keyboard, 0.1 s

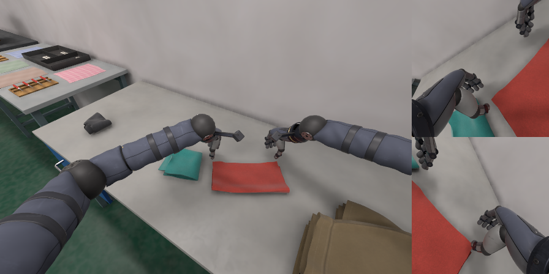R 266 517 493, 0 100 0, -25 0 97, 42, tips 15 18 124, 21 76 126, 4 76 125, -13 75 122, -28 78 109. L 32 506 482, 0 100 -1, -27 -1 -96, 42, tips 15 -18 124, 21 -75 126, 4 -75 126, -13 -76 122, -27 -78 109. Base. Head 0 42. Camera 1388, 0 67 74, 100 0 0

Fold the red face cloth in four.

L> x1
